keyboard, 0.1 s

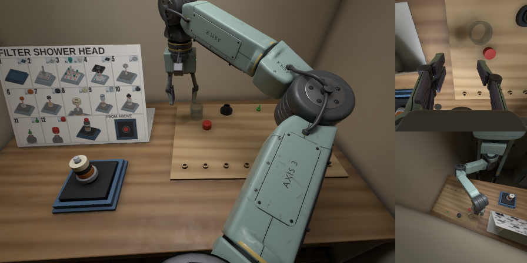R -47 337 514, 0 100 -1, 100 0 -2, 58. Base. Head -3 43. Camera 463, 0 69 73, 100 0 0

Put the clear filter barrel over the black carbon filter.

> d11 f8 w12 q1
